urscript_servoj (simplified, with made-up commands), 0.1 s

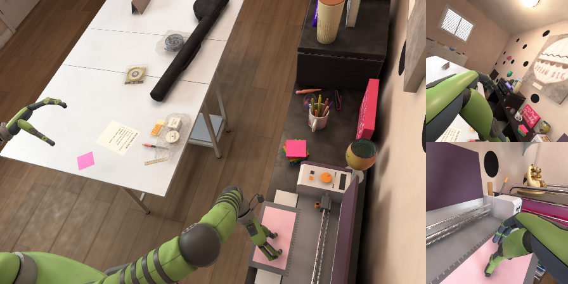R joints 47 50 20 98 90 -85 16, 462 -677 56, 8 -52 -85, -91 -38 15, 50, tips 15 8 146, 23 73 144, 6 74 143. L joints -5 -1 -1 133 -64 -33 94, 547 79 498, 21 -89 -39, -96 -12 -24, 118, tips 15 27 141, 23 -110 144, 6 -110 144. Torso joints 509. Camera 137 -763 1326, 46 30 -84, 30 -94 -17
right: servoj([0.8271, 0.8674, 0.3552, 1.7026, 1.5675, -1.4870, 0.2754])
right: rq_move(146)
right: set_thumb([0.015, 0.008, 0.146])
right: set_index([0.023, 0.073, 0.144])
right: set_middle([0.006, 0.074, 0.143])
left: servoj([-0.0851, -0.0129, -0.0145, 2.3138, -1.1134, -0.5795, 1.6414])
left: rq_move(0)
left: set_thumb([0.015, 0.027, 0.141])
left: set_index([0.023, -0.110, 0.144])
left: set_middle([0.006, -0.110, 0.144])
set_torso([0.509])

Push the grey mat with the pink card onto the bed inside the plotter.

right: servoj([0.8342, 0.8739, 0.3482, 1.6774, 1.5627, -1.4786, 0.2558])
right: rq_move(144)
right: set_thumb([0.014, 0.007, 0.146])
left: servoj([-0.0854, -0.0128, -0.0142, 2.3131, -1.1135, -0.5786, 1.6420])
